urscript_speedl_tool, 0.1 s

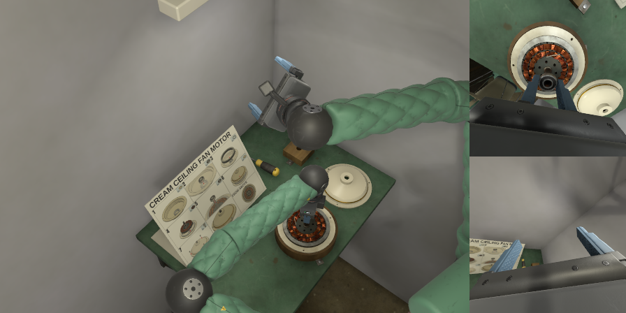R 39 775 782, -36 31 88, 52 -72 46, 110. L 181 1402 804, 0 100 0, 28 0 96, 34. Camera 2392, -4 80 60, 100 4 0

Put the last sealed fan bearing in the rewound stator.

speedl(in_tool([0.000, 0.000, 0.000, 0.00, 0.00, 0.00]), a=5) # right
rq_move(0) # right
speedl(in_tool([0.000, 0.001, 0.027, 0.00, 0.00, 0.00]), a=5) # left
rq_move(201) # left
